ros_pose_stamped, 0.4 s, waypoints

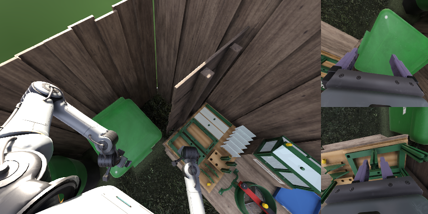R 311 -90 137, 0 0 -100, 31 95 0, 34. L 110 230 235, 0 0 -100, 0 100 0, 94. Base. Camera 211 28 1019, 35 19 -92, 48 -88 0
right_pose: {position: {x: 0.3107, y: -0.0902, z: 0.1374}, orientation: {x: 0.159, y: 0.987, z: -0.001, w: 0.001}}
right_gripper: {position: 0.0341}
left_pose: {position: {x: 0.1103, y: 0.2300, z: 0.2346}, orientation: {x: 0.000, y: 1.000, z: 0.000, w: 0.000}}
left_gripper: {position: 0.0940}
base: {forward: 0.0000, left: 0.0000, turn_left: 0.000}

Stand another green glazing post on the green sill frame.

right_pose: {position: {x: 0.3251, y: -0.1165, z: 0.1874}, orientation: {x: 0.156, y: 0.988, z: 0.000, w: 0.000}}
left_pose: {position: {x: 0.1110, y: 0.2303, z: 0.2352}, orientation: {x: 0.000, y: 1.000, z: 0.000, w: 0.000}}
base: {forward: -0.0001, left: -0.0002, turn_left: 0.000}
